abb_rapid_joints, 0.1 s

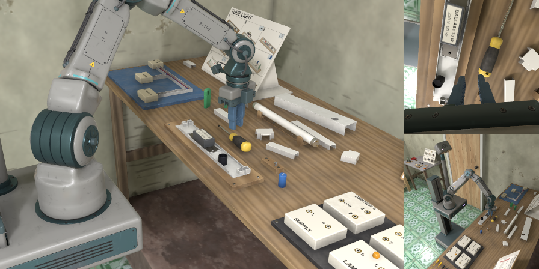R joints -45 43 -46 98 36 56 59, 576 127 951, 0 0 -100, 96 29 0, 22. Torso joints 536. Base. Camera -136 -902 1528, 45 78 -44, 87 -50 1
MoveAbsJ [-45.2,42.7,-45.5,97.5,36.3,55.6,58.7], vmax, fine, tool0;
g_MoveTo 22.3;
Set_torso [535.9];
Set_base [0.0,0.0,0.0];

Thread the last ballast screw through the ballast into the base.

MoveAbsJ [-36.5,42.5,-40.2,95.9,32.8,54.2,32.8], vmax, fine, tool0;
Set_torso [537.0];
